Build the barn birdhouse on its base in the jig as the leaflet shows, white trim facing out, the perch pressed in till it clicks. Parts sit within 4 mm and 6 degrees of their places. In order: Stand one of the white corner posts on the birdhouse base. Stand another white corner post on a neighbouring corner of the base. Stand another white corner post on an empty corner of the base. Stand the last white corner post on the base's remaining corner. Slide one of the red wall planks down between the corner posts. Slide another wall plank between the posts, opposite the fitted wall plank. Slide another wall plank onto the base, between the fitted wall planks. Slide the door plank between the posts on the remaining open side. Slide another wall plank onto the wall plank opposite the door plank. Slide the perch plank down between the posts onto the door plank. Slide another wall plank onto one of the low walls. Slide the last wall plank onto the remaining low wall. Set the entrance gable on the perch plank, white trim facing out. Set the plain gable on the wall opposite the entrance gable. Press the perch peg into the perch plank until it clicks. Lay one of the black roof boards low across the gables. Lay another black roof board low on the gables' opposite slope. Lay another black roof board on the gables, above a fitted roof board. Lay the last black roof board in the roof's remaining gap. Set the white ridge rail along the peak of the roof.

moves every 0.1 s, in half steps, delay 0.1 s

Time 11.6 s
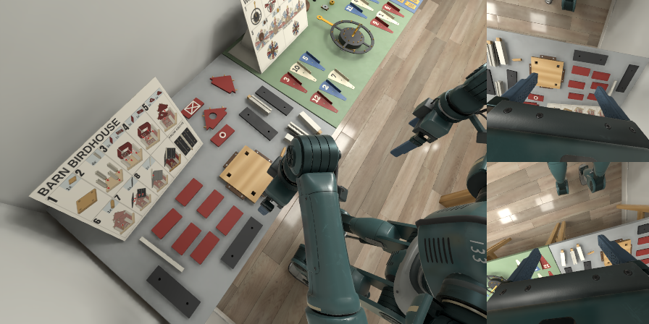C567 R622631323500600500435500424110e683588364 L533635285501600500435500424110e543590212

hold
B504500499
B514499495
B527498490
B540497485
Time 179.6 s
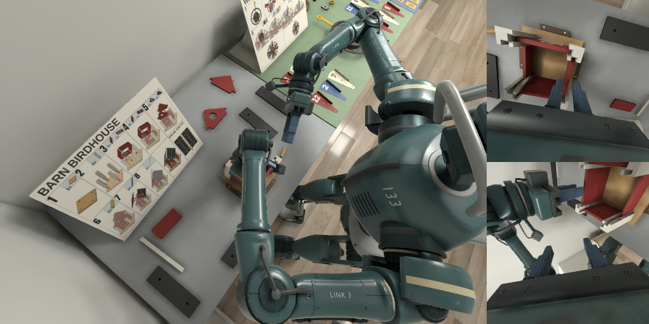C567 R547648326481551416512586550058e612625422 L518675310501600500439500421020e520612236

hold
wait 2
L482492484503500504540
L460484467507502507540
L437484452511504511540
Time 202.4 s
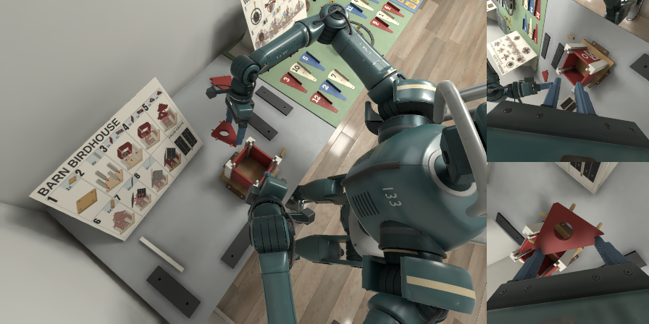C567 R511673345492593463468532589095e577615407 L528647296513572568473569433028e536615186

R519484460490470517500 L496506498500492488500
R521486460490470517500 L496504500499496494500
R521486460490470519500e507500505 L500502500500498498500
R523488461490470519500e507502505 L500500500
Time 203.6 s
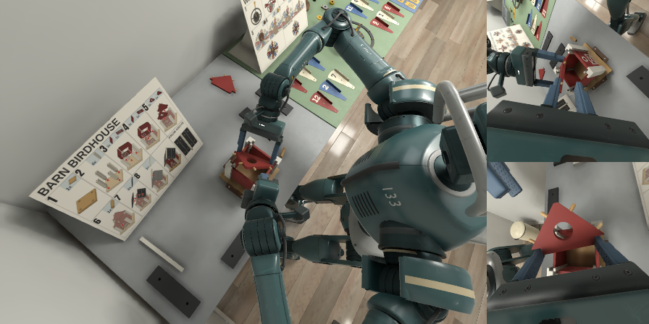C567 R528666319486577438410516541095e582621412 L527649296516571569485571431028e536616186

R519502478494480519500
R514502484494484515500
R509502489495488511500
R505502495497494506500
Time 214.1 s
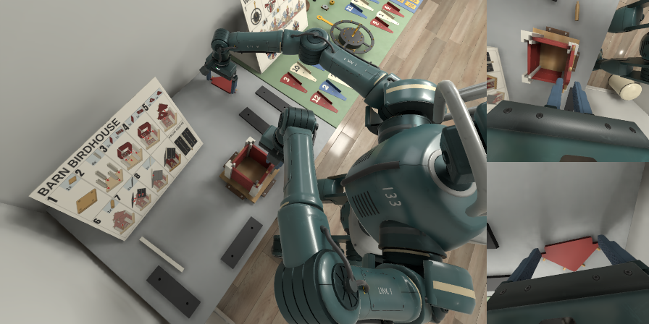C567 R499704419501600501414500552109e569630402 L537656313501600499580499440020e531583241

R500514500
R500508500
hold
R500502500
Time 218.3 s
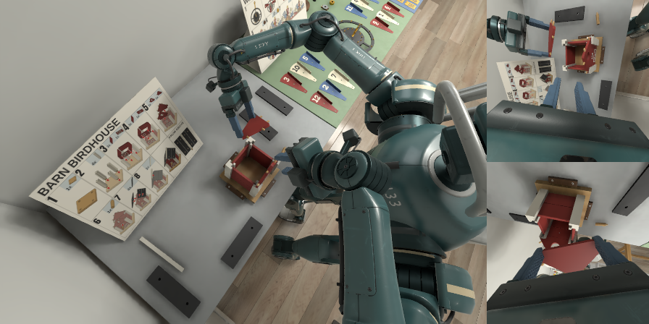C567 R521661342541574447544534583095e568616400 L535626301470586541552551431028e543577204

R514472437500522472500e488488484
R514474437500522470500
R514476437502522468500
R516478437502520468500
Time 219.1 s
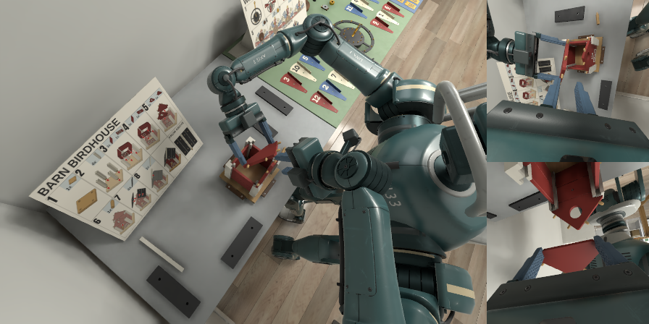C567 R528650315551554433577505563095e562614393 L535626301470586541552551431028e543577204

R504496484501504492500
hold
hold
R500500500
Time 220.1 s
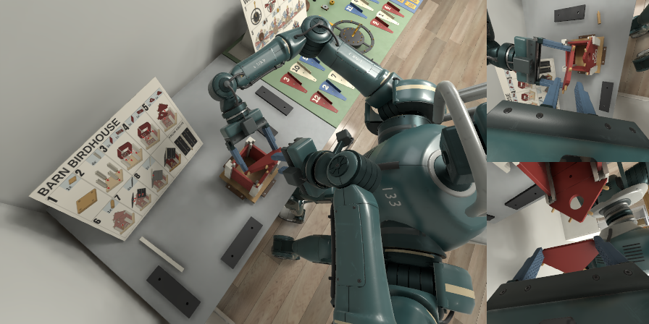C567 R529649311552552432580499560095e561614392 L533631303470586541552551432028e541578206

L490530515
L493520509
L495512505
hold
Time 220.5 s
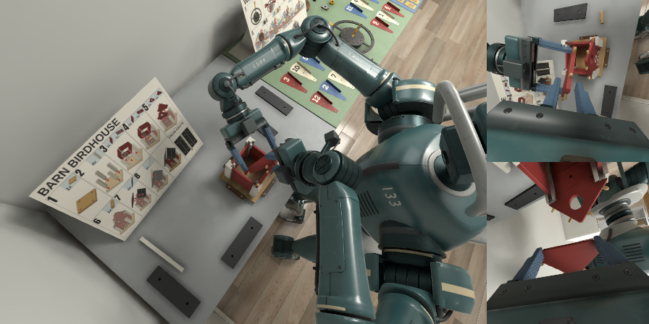C567 R529649311552552432580499560095e561614392 L531637306470586542552551432028e538580209

L500502502
L500500500500498500472
L500500500
hold
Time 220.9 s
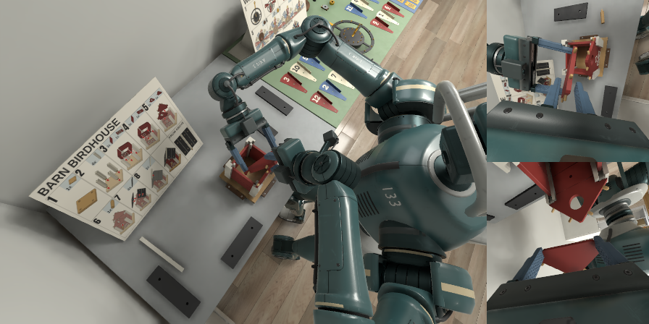C567 R529649311552552432580499560095e561614392 L531637306470586542553551432022e537580210

hold
hold
hold
R500500500500502500500
hold
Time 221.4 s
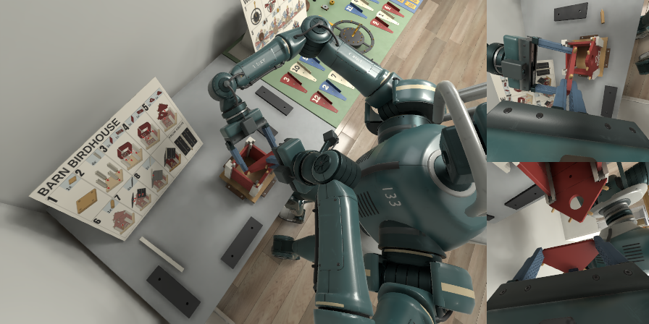C567 R529649311552551432580499560095e561614392 L531637306470586542553551432007e538580210

L500500500500500500500
hold
hold
R500500500500500500514
hold
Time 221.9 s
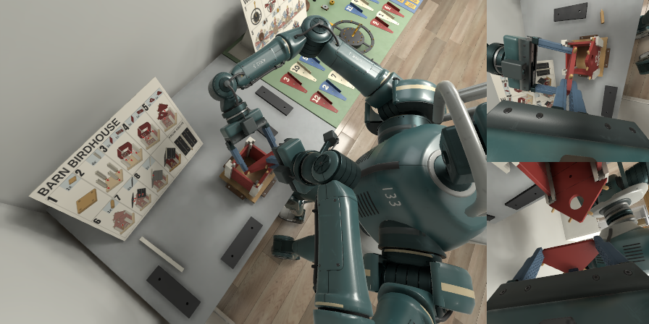C567 R529649311552551432580499560095e561614392 L531637306470586542552551432007e537580210

hold
hold
R495496505
R488488517
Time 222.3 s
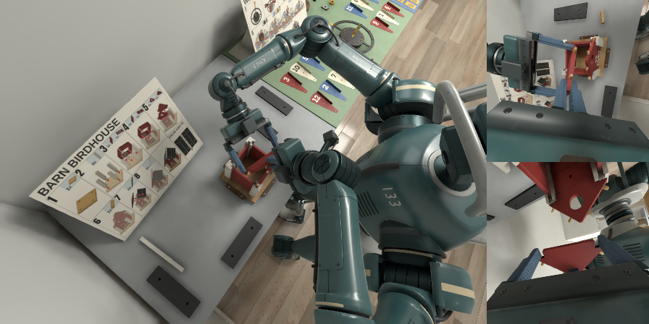C567 R529649311552551432580499560109e561614392 L531637306470586542552551432007e537580210

R496482530
R519484545
R548490550 L497502508497498496500e498492514
R576498552 L489506523491496489500
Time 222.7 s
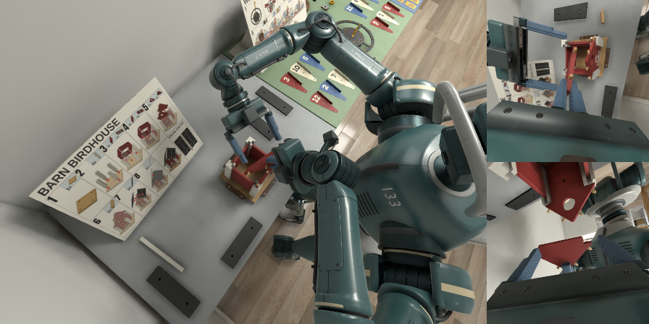C567 R530646319552551432580499560109e564613395 L531637306470586541553551432007e537580210

R592506552 L479518538488492484500
R595508550 L472532549482488480500
R597506548 L467542554479486477500
R605508543 L456542559482482480500
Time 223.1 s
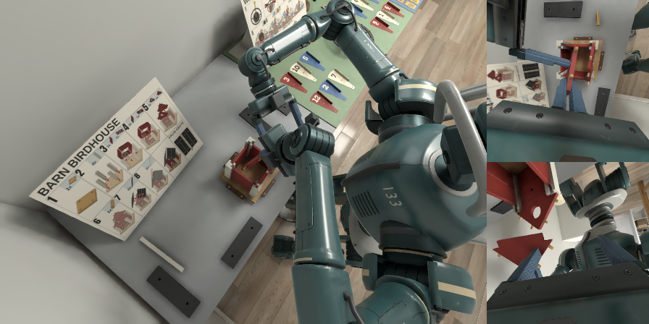C567 R548647331548552430583500556110e581613410 L528643314483595528562532429008e533580222

R608508536 L443550551480476485500
R579508532 L462556546476478485500
R553504527 L469550538479482487500
R532502518 L476542529483486488500
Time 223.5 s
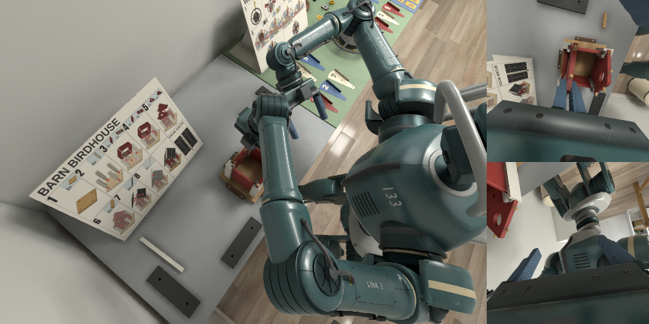C567 R568648339551551431581499559109e600616419 L519654325495599509575510435007e529588244

R515500508 L481530520487490492500
L488520513491494495500
L495510505
hold
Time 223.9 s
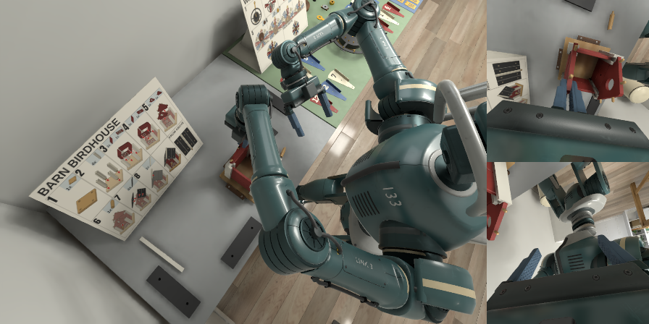C567 R571648340552551432580499560109e604617420 L515660329501600500580499439007e528594256

L500500500
hold
hold
hold
L500500500498500502500
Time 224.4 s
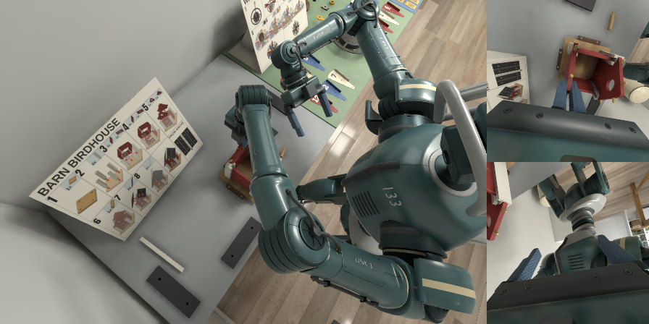C567 R571648340552551432580499560109e604617420 L515660329501600500579500439007e528594256

L500500500496500503500
L498502500493500505500
L498504500491502505500
L500504498491502505500
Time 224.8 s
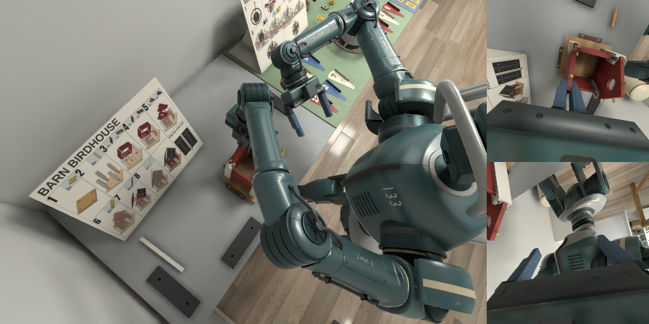C567 R571648340552551432580499560109e604617420 L515661329498600497579500439007e529594258

L500504498491500505500
L500506500493500505500
L500508500
L500508500
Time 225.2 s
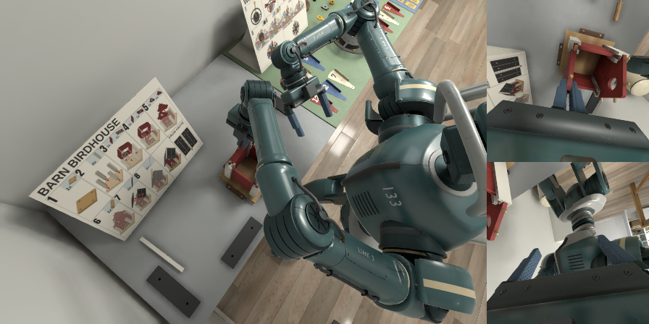C567 R571648340552551432580499560109e604617420 L515662329494599491579499439007e531593261

L500510500
L500512500
L500514500
L500512500
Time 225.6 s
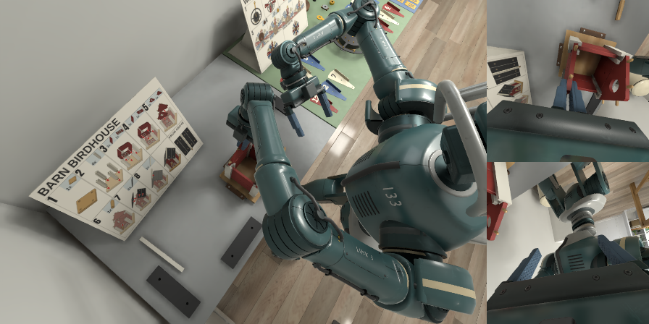C567 R571648340552551432580499560109e604617420 L515664329494599491579499439007e530594261

L500508500
L500504500
L500502500
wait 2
L500502500498500500513
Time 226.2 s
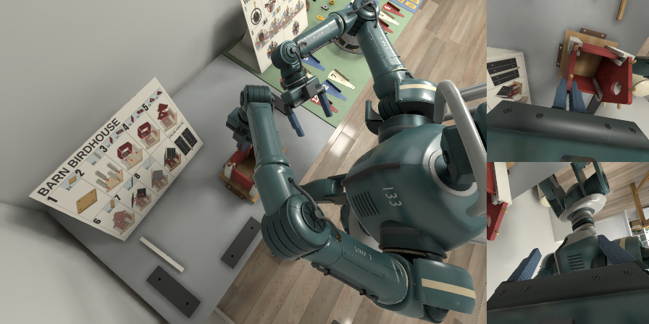C567 R571648340552551432580499560109e604617420 L515666329494599491579499439007e530595262

hold
L500500500
hold
L500494500
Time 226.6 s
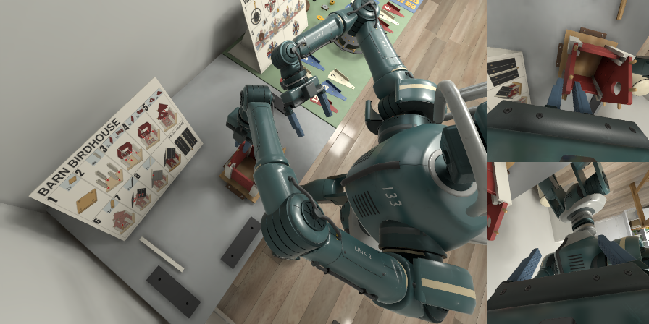C567 R571648340552551432580499560109e604617420 L515666329495599490579498439020e530596262

L502486500
L502476502e508484499
Re500492500 L501468504e510482499
L501468504e508486501
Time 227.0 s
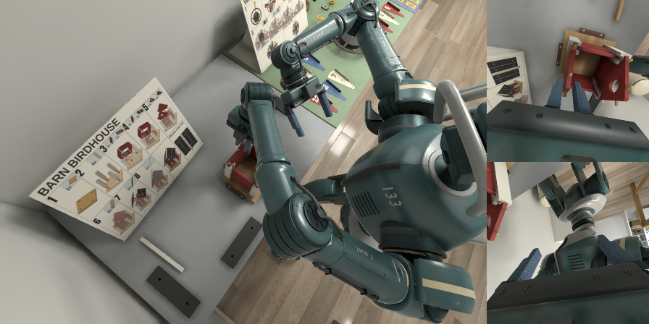C567 R571648340552551432580499560109e604617420 L515663329494599490579499439020e531594262

R500500500 L502474502e506488499
L502482502
L500488502
L500494500
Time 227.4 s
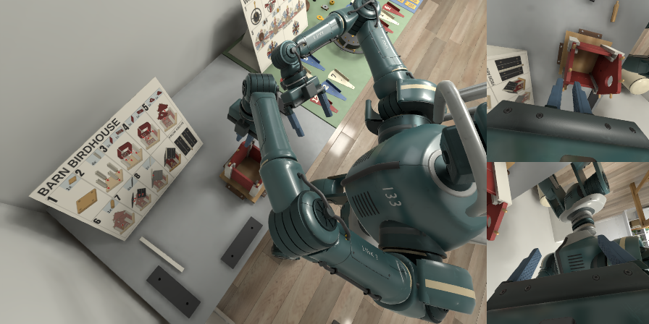C567 R571648340552551432580499560109e604616420 L516657330494599490579498439020e532591262

hold
hold
hold
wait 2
R496514501503498506460 L493494475
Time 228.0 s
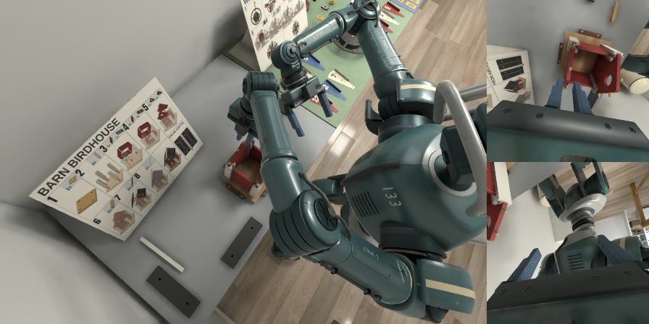C567 R571648340552551432580499560109e604616420 L516656330494599490579498439020e532591262

R494532503508494515460 L488488450
R492544501514490520460 L487484440
R490550503517488524462 L489486444
R487554504519488527500 L491490461500500500500
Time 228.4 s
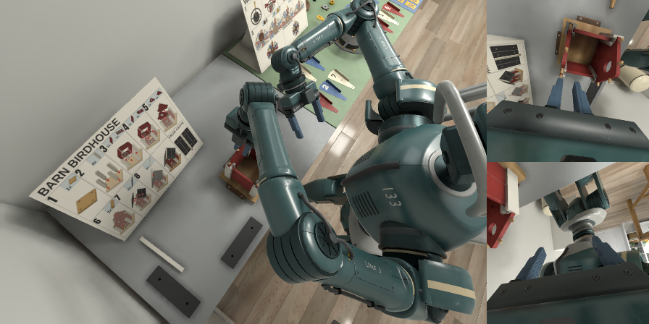C567 R569655341549562439576503564084e602616420 L513654319494599491579499439020e530588254

R487556504519488529500 L495494477
R487556506519486527500
R487554506519484525500
R487554506519484525500 L500500500
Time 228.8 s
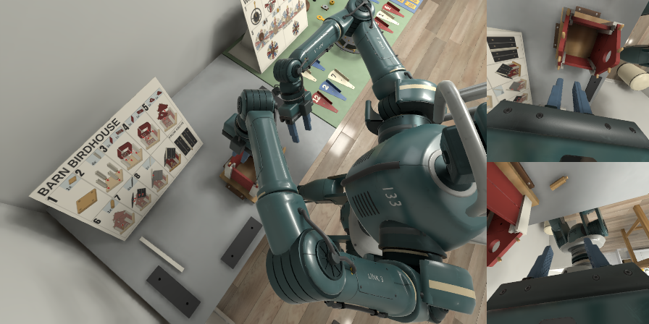C567 R567668342540579453568509573060e599616419 L512653315494599491579499439020e530587248

R487554506521486525500e477492489
R487552506521486523500
R485550506522484521500
R487552506522482521500
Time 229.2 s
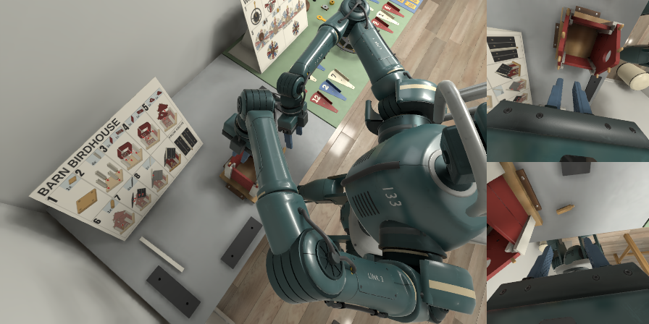C567 R564679343530591471557508582060e594615417 L512653315494599491579499439020e530587248

R487552506522484521500
R489542505518486516500
R489532505514488514500
R494522503509492509500
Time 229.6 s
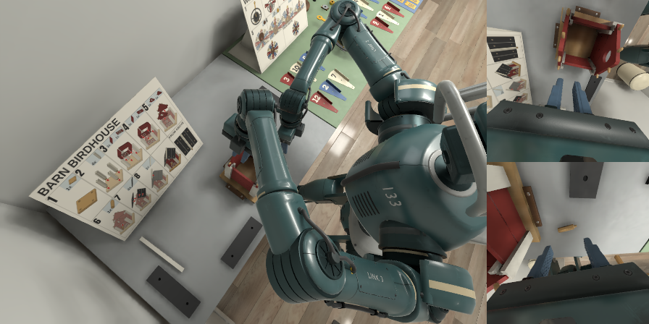C567 R561690344520597488546502589060e587616414 L512653315494599491579499439020e530587248

R498512502505496505500
hold
hold
hold
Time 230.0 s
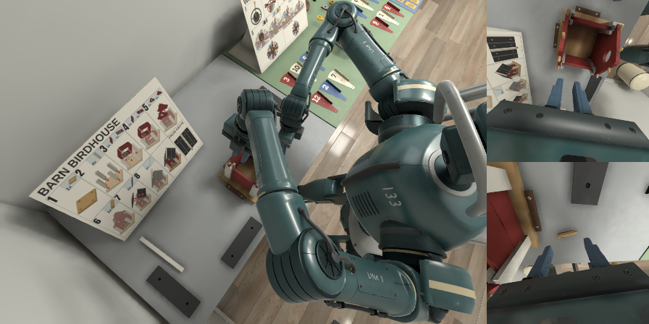C567 R561692345517598492543500590060e585616413 L512653315494599491579499439020e530587248

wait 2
R500512498
R502524498
R504538500
R504546499
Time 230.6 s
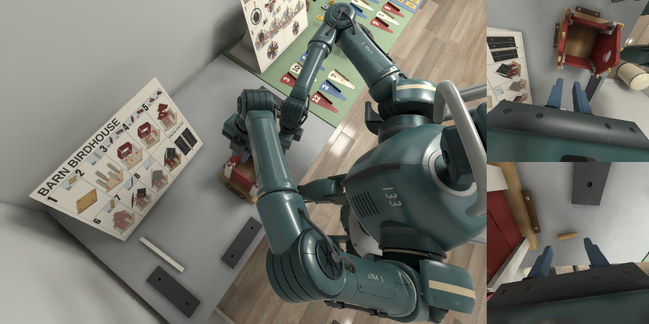C567 R561696344517598492543501590060e585618413 L512653315494599491579499439020e530587248

R502542498e489512495
R502534500e491508495
R502524500e496512498
R502514498
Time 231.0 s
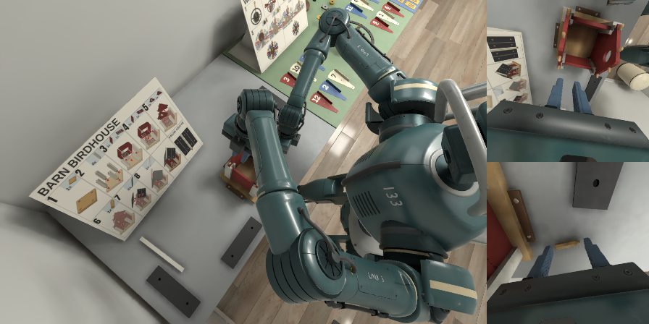C567 R562704344517598491543500590060e582621412 L512653315494599491579499439020e529587248

R500506498
R500502500
R500502500
hold
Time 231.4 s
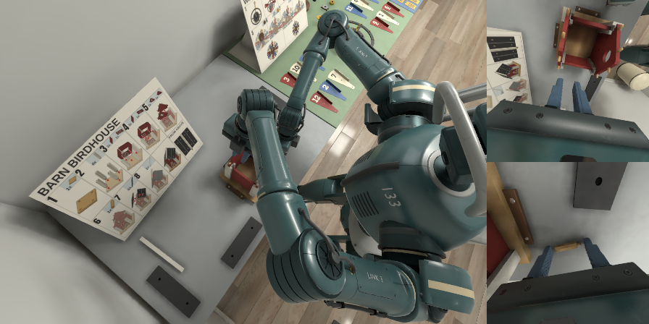C567 R562706344517598491543501590060e582622412 L512653315494599491579499439020e530587248

R500500500500500500460
R500500500500500500460
R500500500500500500460
R500500500500500500460
R500500500500500500490
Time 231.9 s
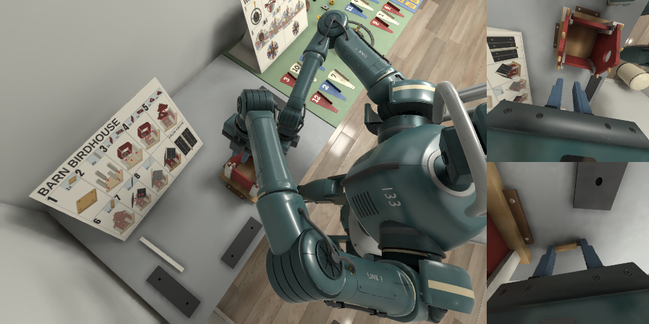C567 R562706344517598491543501590046e582622412 L512653315494599491579499439020e530587248

R500500500500500500490
R500500500500500500490
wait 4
R500488500
R500474500500498500500
R504466500500490500500
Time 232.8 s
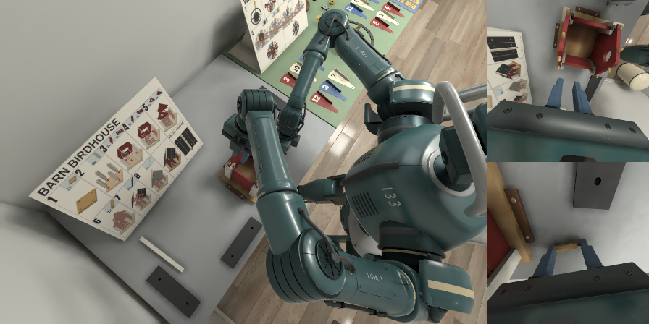C567 R562704344517598491543501590046e582622412 L512653315494599491579499439020e530587248

R508466501500480500500
R510480499500472500500
R512498500500468500500
R512508500500468500500
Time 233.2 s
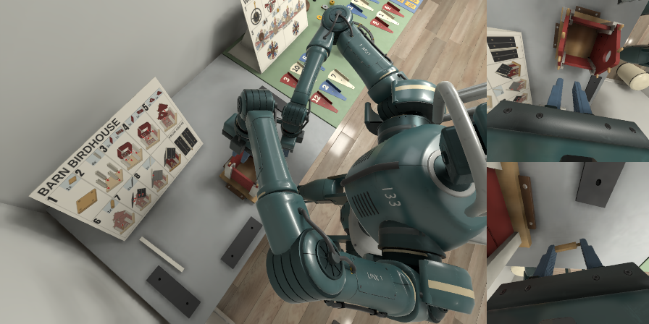C567 R564698344517598494527501596046e583619412 L512653315494599491579499439020e530587248

R512512500500468500500
R512512498500466500500e487500492
R512510500500468500500e487498490
R510508499500474500500e491496495
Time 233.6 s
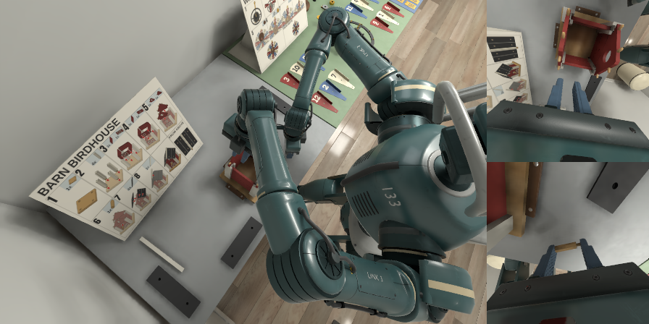C567 R567701344518598499502501600046e581620411 L512653315494599491579499439020e530587248

R508508499500478500500
R504506500500486500500
R502502500500492500500
R502500500
